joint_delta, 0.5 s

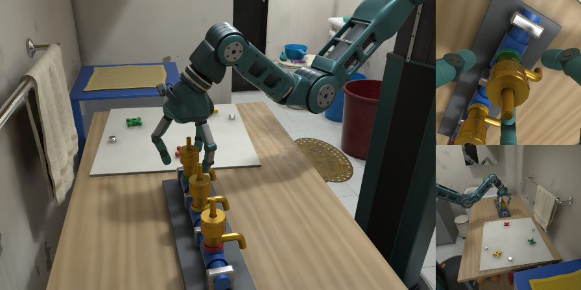R joints 1 44 84 -13 -88 -165, 640 -38 106, 1 -2 -100, -94 34 -2, 76, tips 0 -46 153, 40 23 153, -40 23 153. Torso joints 634. Base. Camera 968 602 504, -47 -75 -46, -85 53 0

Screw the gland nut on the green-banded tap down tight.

R506495559513442486499t500500500i500500500m501500500 B500500500
